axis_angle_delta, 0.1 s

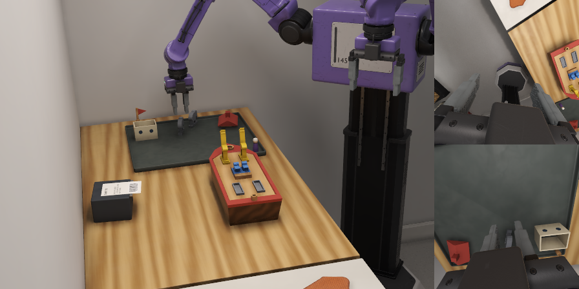R 268 -604 960, 0 1 -100, 70 -72 0, 29. L 586 175 1246, 0 0 -100, 0 -100 0, 94. Base. Camera 1987 564 1739, -79 -47 -41, -49 87 -4

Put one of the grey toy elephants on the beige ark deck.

right position: -6.2 -4.8 -3.1; rotation: -0.04 0.00 -1.00 14.0
left position: 0.0 0.0 0.0
base: 0.0 0.0 0.0
